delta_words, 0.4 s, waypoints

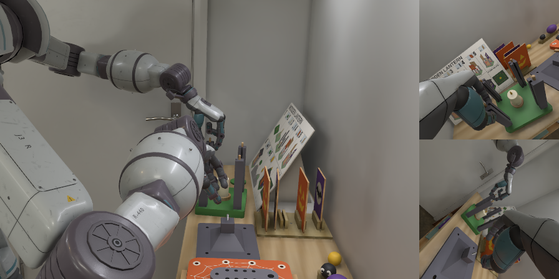R 28 430 1030, 45 88 14, 8 -20 98, 40, tips 21 28 153, 30 88 155, 5 88 155. L 11 410 1378, 4 100 2, -99 3 11, 9, tips 22 -37 153, 24 -77 154, 9 -55 79. Base. Camera 1414, 1 27 96, 100 -2 0

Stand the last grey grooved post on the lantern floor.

R right 0 tipaway 0 close 1i500500500m500499500 L right 1 down 14 away 1 ccw 2 close 9t503477493i502521493m500500500 B500500500
